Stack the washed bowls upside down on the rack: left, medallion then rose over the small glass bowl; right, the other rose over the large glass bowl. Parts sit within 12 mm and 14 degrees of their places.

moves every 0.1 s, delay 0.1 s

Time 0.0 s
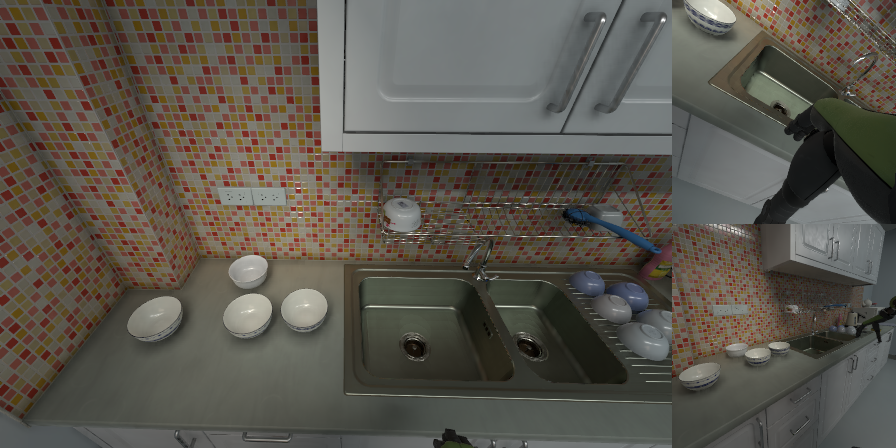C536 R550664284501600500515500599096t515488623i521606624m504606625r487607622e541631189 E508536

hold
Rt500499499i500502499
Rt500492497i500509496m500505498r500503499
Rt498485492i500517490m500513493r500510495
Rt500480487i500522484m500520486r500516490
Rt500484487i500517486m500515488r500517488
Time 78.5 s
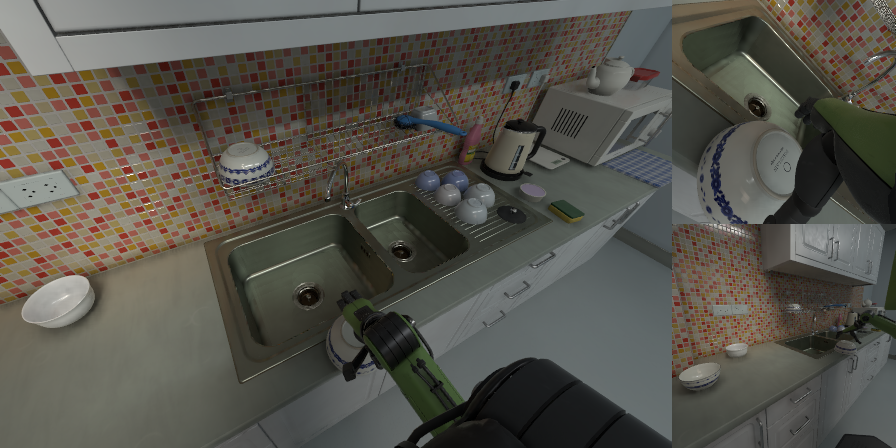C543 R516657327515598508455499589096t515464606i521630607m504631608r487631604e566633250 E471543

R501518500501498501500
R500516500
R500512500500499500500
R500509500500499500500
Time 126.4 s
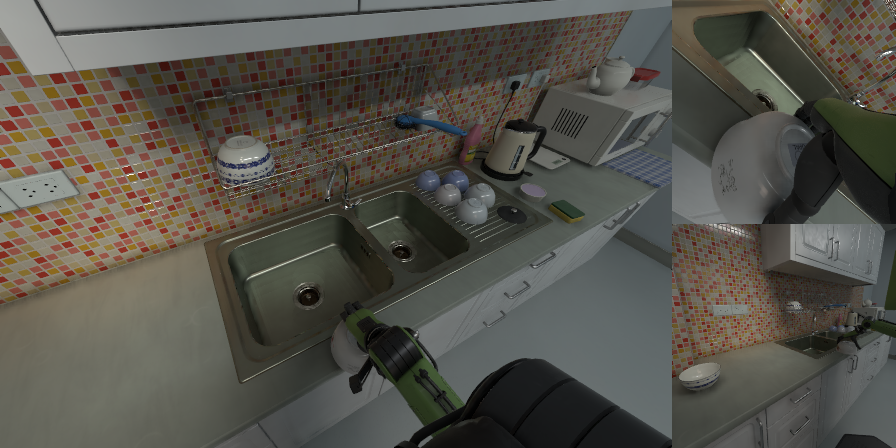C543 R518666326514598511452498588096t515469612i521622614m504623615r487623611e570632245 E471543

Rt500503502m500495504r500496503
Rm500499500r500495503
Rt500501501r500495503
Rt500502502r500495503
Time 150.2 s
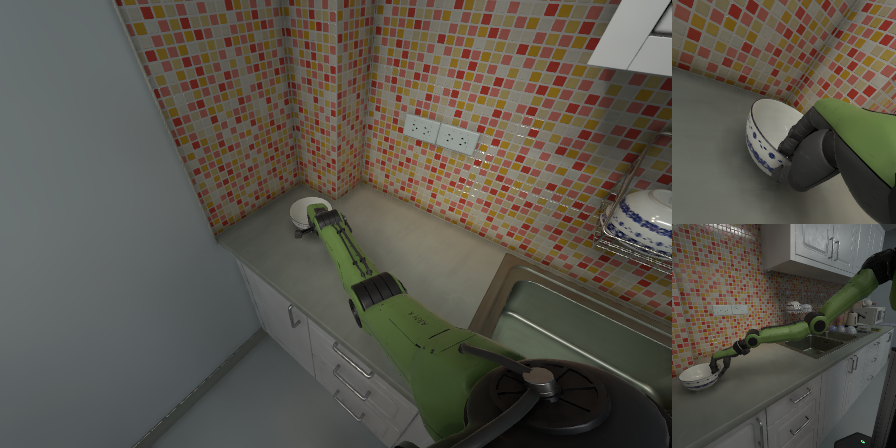C543 R483661422488595529479469593002t515539625i521556626m504555625r488561621e521609318 E471543

Rt501513495i499490497m500495497r500499500
Rt503525488i499482493m501490495r500497499
R500500500t505534480i499477489m501487493r500496499
Rr500496499
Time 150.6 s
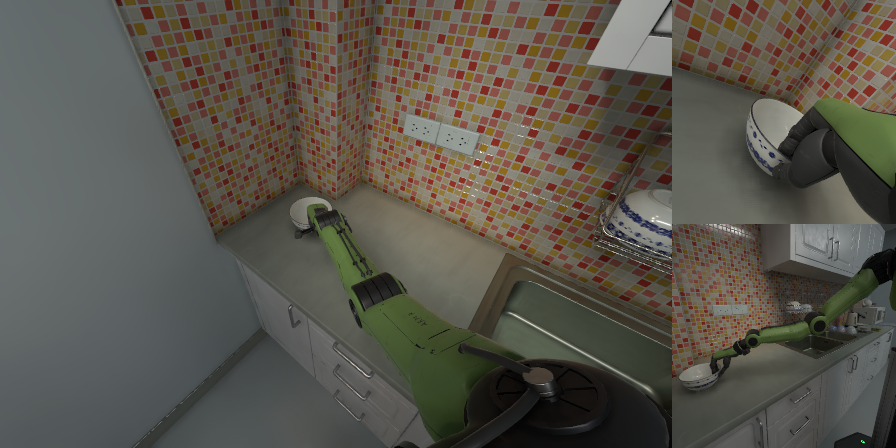C543 R483661422488595529479469593000t515542624i521555626m504555625r488560621e521610318 E471543

Rt504533481m500487494
Ri500478489r501496499
hold
hold
R501493499
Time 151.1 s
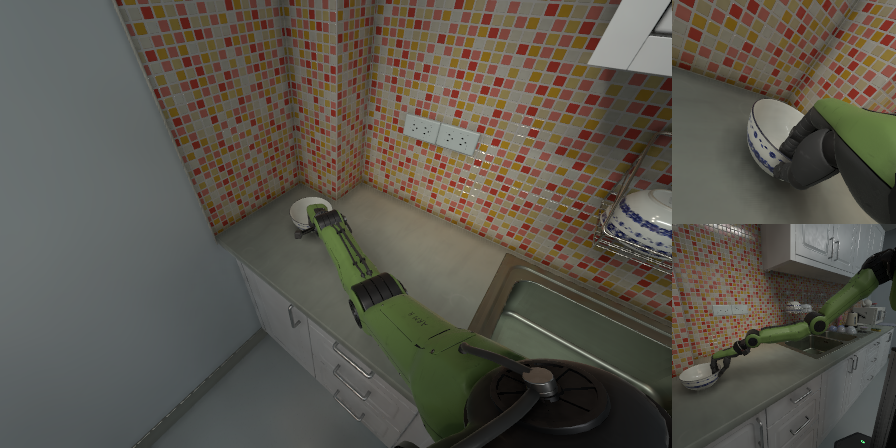C543 R483661422488595529479469593000t515542624i520554625m503554625r488559621e521610318 E471543

R501486497
R501480496
R501476494
R502473493502499498500
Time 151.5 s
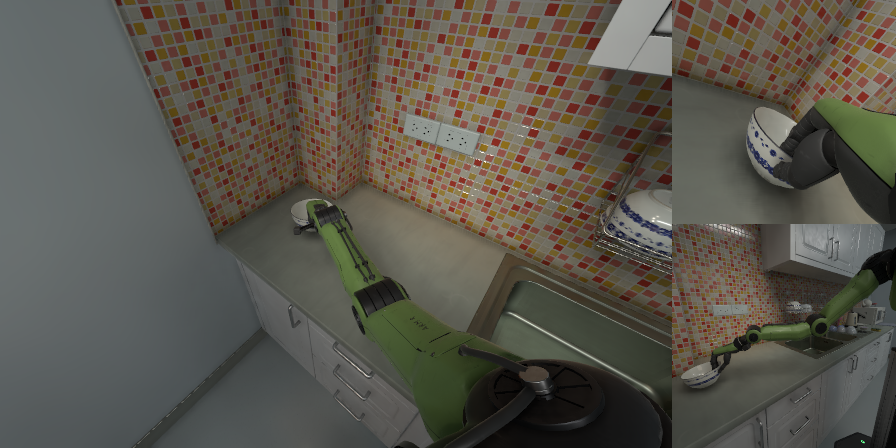C543 R483655420489595529480469593000t515543623i520555626m503554626r488558621e522612317 E471543

R504474492504497496500t504532482i500476488m502488493r500497499
R505484493506495494500
R505496495508492491500
R505502496509491490500
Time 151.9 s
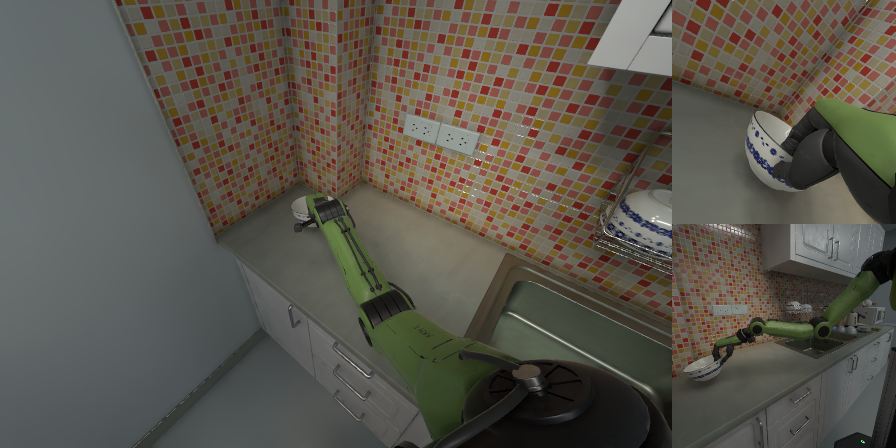C543 R485648418494594534472466590000t516543623i520556626m504554626r488558621e525616313 E471543

R506504495510491489500
R506504494510491489500
R506504494511491489500
R506503494511491488500t503531483i499475488
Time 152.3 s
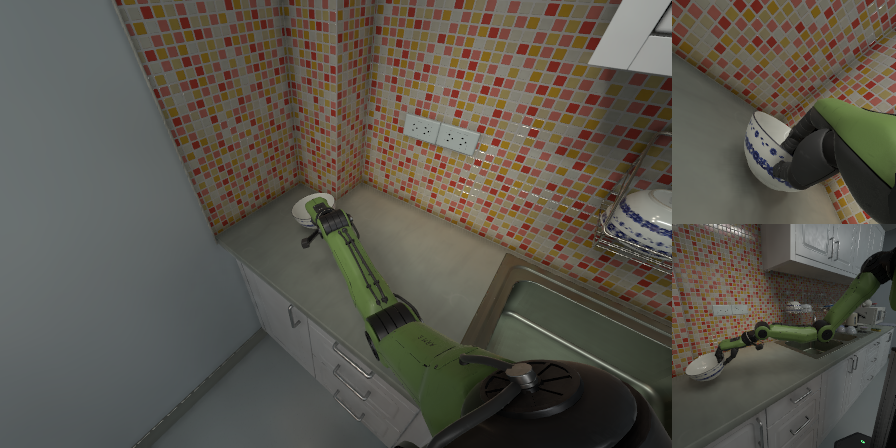C543 R488649416503589546454460580000t516543623i520556626m504554626r488558621e528620309 E471543

R507503493511491487500
R507502493512491487500
R507503492512491487500
R506501492512492487500t502531483i497477489r500495498
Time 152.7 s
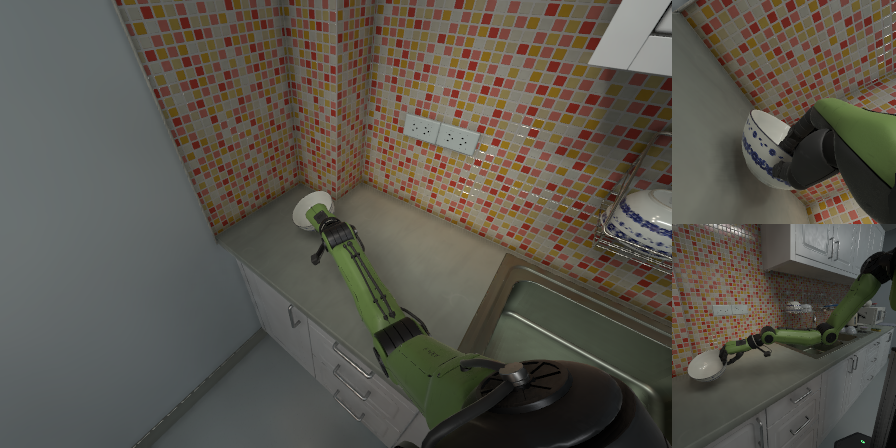C543 R491651414512578561436459565000t516542623i522555626m505554626r488559622e532624304 E471543

R506501492512492487500
R506500491512492487500
R507500490512493487500
R507498490512493487500
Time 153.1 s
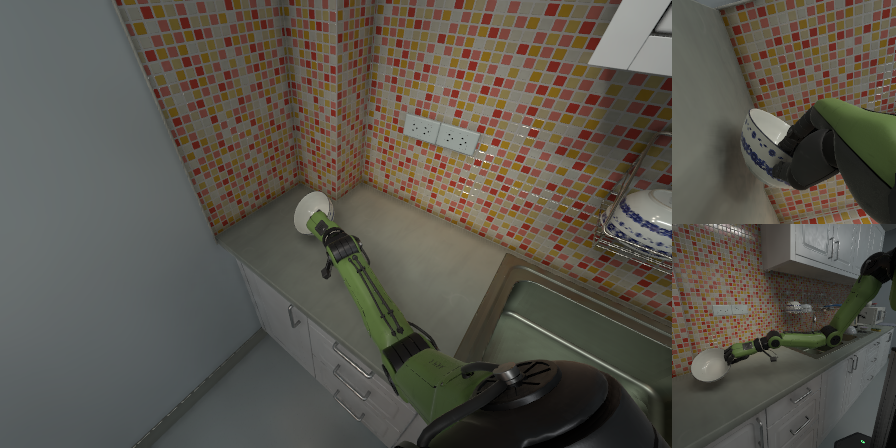C543 R493651411518564575422463550000t516542624i522554626m505554626r488560622e535628298 E471543

R506498490512493487500
R506498489513494487500
R506498489513494486500
R506497488513494486500
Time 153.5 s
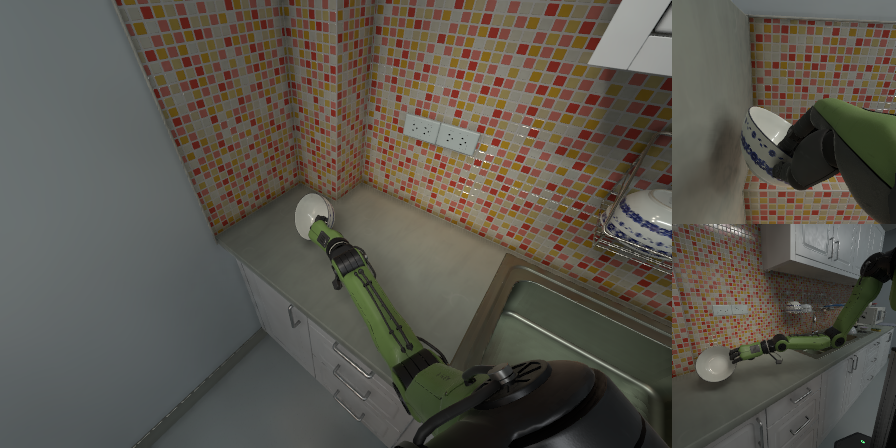C543 R496650406521545586411473536000t516542624i523554626m505554626r488560622e540631292 E471543

R505495488513495487500
R505495487513495487500
R505495487513495487500
R505495486513495487500
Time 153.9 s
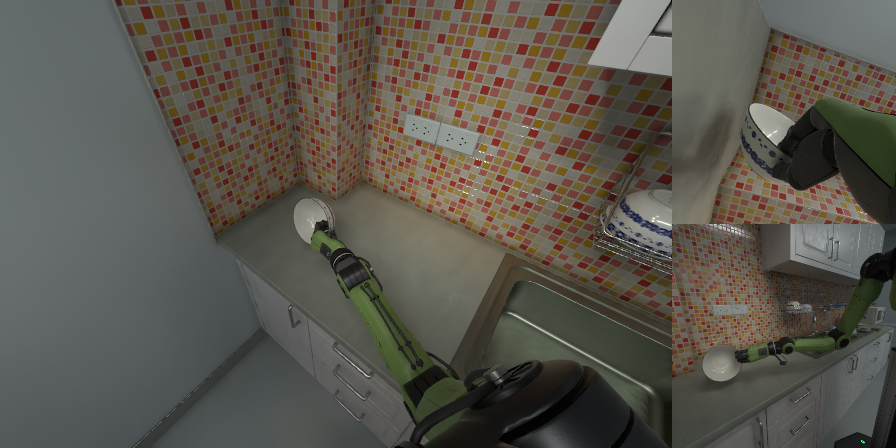C543 R498648401521524595404487525000t516542624i523554626m505554626r488561622e544633286 E471543

R505494485514496487500
R504493485514496487500
R504492484514496487500i497480490m500487492r500493497
R504492483514497487500
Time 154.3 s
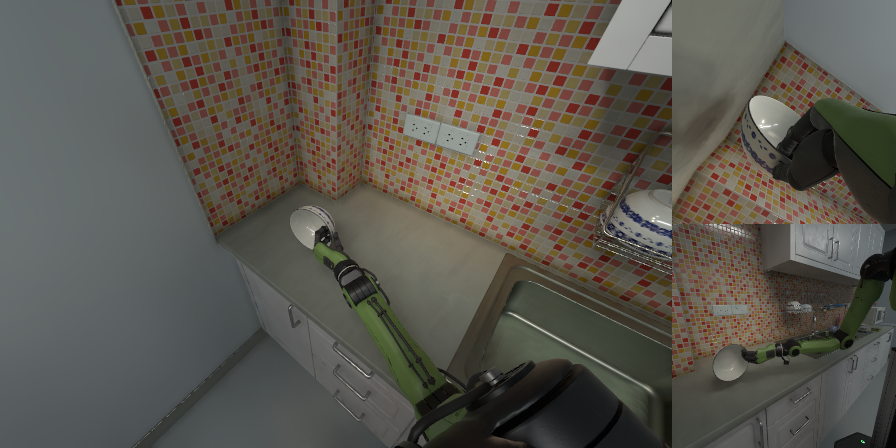C543 R500644395518501598402502518000t515541624i522552625m504554626r488561622e548635279 E471543

R504492483514497487500
R503491483514497488500
R503491481515498488500t505534482r501495498
R503490480515498487500
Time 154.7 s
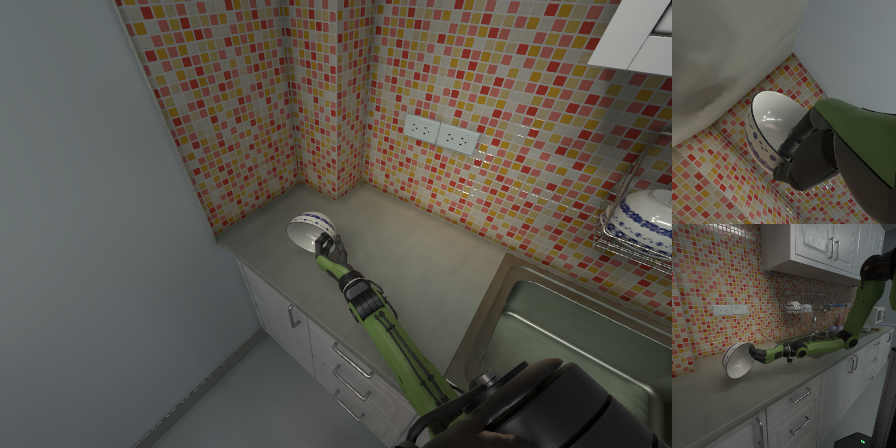C543 R502640387511479597403518515000t514540624i520552625m501554625r487559621e552636273 E471543

R503490480515498488500
R502489479515499488500
R502489478516499488500
R502489477516499489500
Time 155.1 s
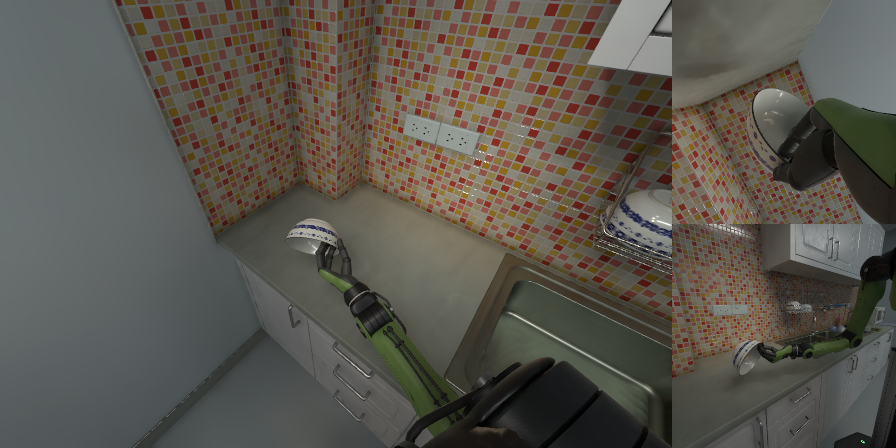C543 R503635378503457590408533519000t514540624i520552625m501554625r487559621e557636266 E471543

R502488476516500489500
R502488475516500489500
R503487475516501489500
R503487474516501490500t504535481i499482491m503487493r500498499
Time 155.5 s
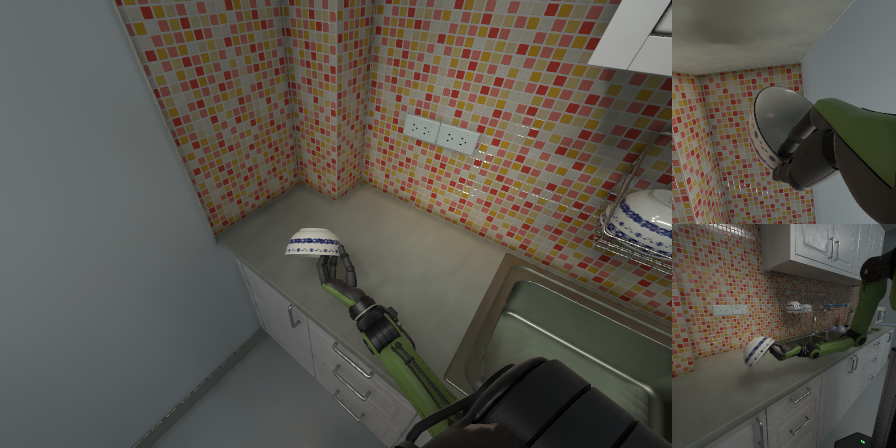C543 R504630367493438578414544527000t514540624i520552625m502554625r487557620e562635259 E471543

R503487473516501490500
R503487472516502490500
R503486472517502491500
R503486472517502491500r501500500
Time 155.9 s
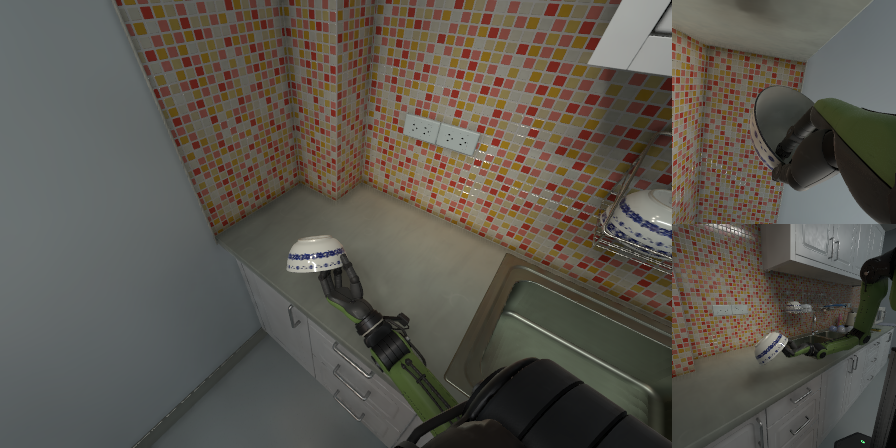C543 R505624354483423562423549540000t515539624i522552625m501553624r487556620e566634252 E471543

R504486472517503491500
R504487474515503493500
R503488477513503494500
R502491483510502496500
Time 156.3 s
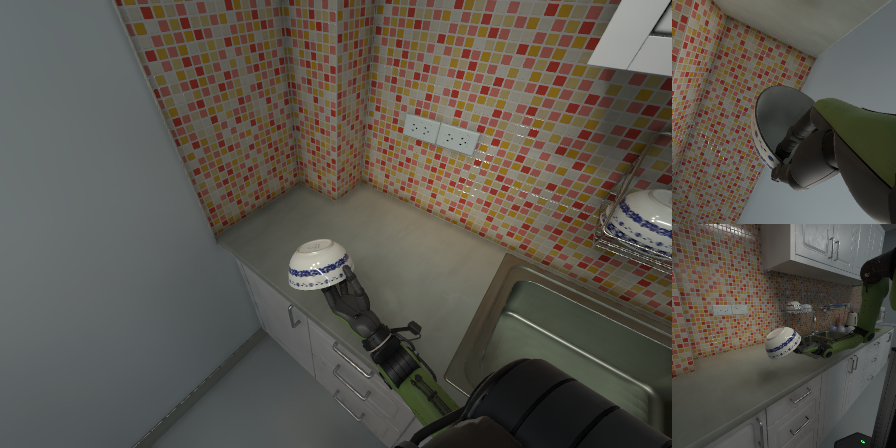C543 R506618342475414544431548554000t516539625i522552625m501553624r488556620e570631245 E471543

R502494488507501497500
R501496494504501499500
R500498498
hold
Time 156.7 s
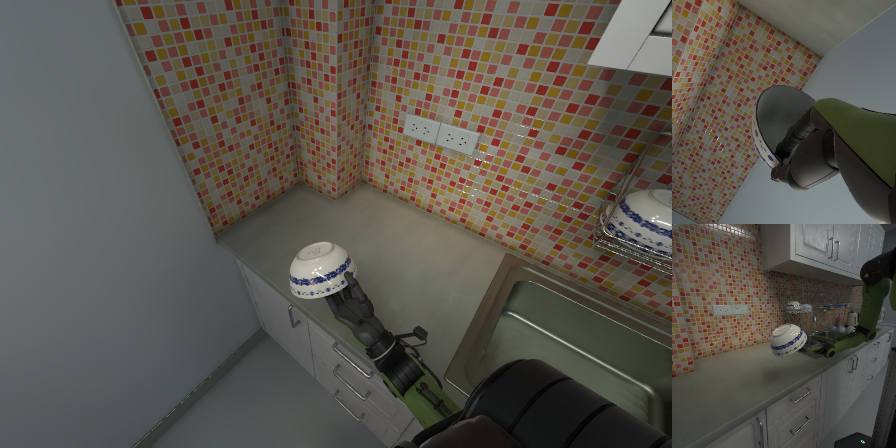C543 R507616337472412538434546559000t516539625i522552625m501552624r488556620e572630242 E471543

hold
Rt501536481i497482491r500499500 B500500498
B500500493
B500500484
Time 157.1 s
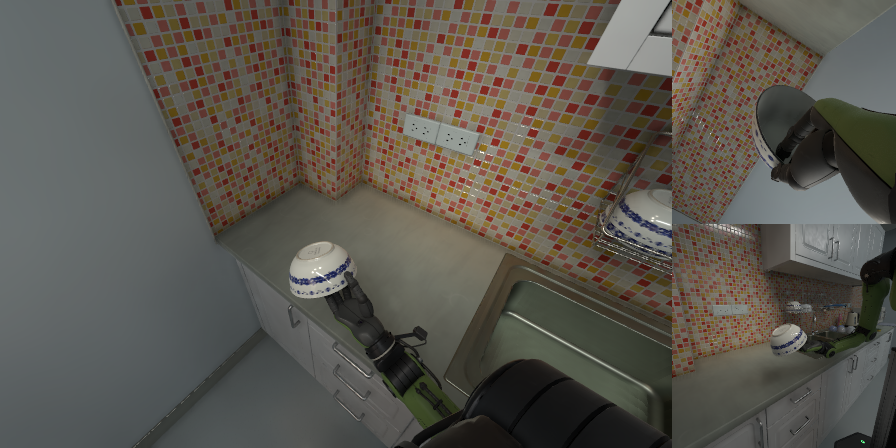C543 R507616337472412538434546559000t516539624i521552625m501552624r487556620e572630242 E471543

B500500475
B500500467
Rt501537480m504488493r501499500 B500500459
B500500451
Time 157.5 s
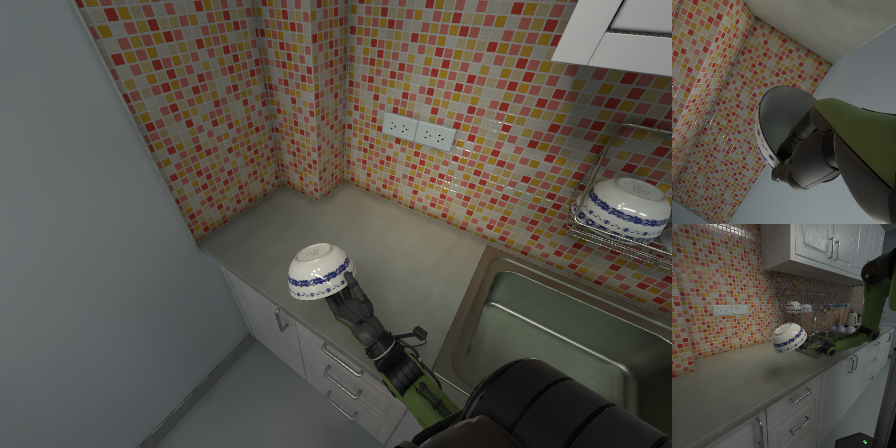C543 R507616338472412538434546559000t516539624i520552625m502552624r487556620e572630243 E471543

Rt501536480m501490494 B500500445
Rt501536481i499483492m496494498r500498499 B500500439
R500499499t503536481m497493497r500497499 B500500433
Ri499482491m501490495 B500500429
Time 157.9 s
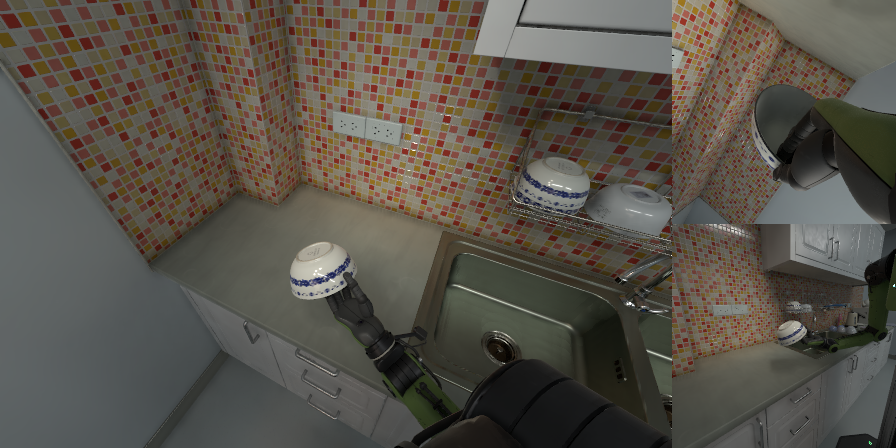C543 R507616337472412538434546559000t514539624i520552625m504553625r488556620e571630244 E471543

B500500425
B500500421
Rt503536480m499491495r500497499 B500500418
B500500417
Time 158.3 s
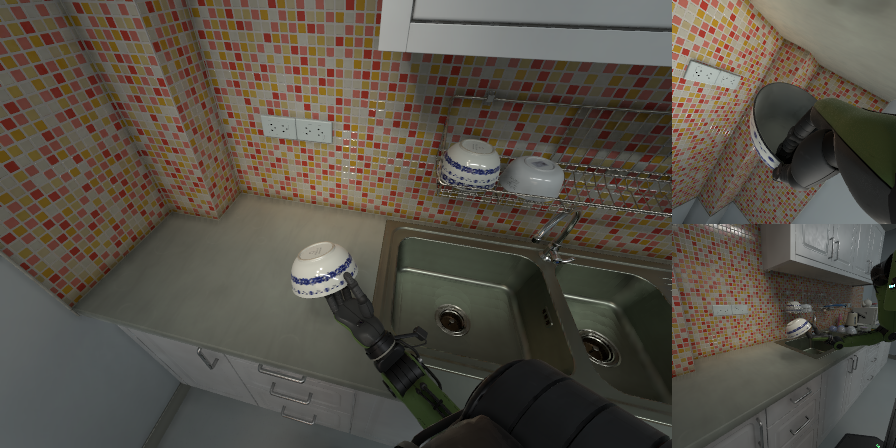C543 R507616337472412538434546559000t514539624i521552625m506553625r488557621e571630244 E471543

B500500416
B500500416
B500500417
B500500419
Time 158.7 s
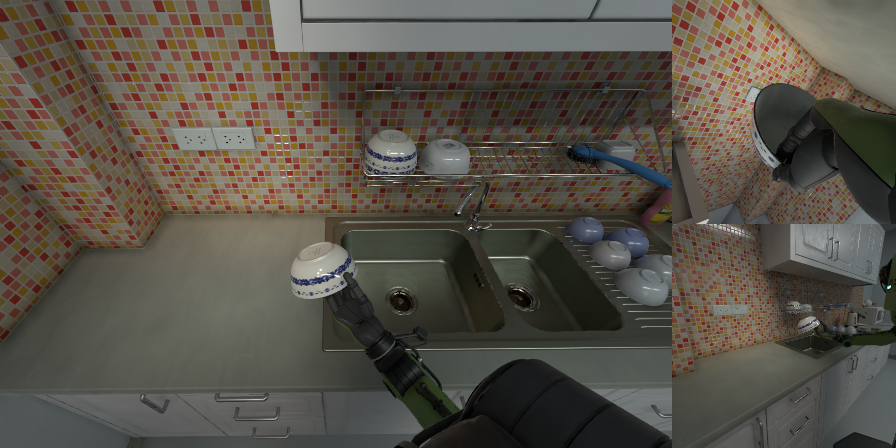C543 R507616337472412538434546559000t514539624i521552625m505553624r488556620e571630244 E471543

B500500422
B500500426
B500500430
Rt504536480r500496498 B500500434
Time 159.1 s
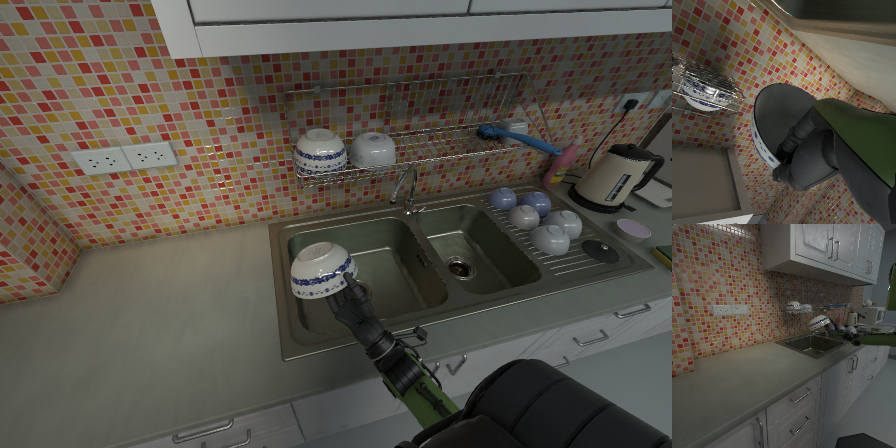C543 R507616337472412538434546559000t514539624i521552625m505553624r488556620e571630244 E471543

B500500440
B500500447
B500500455
B500500462
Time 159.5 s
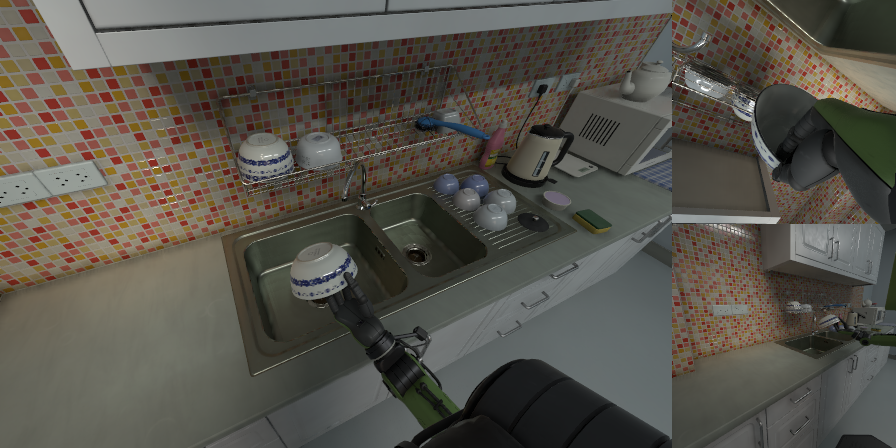C543 R507616337472412538434546559000t515539624i521552625m505553624r488556620e572630243 E471543

B500500469
B500500478
B500500486
hold
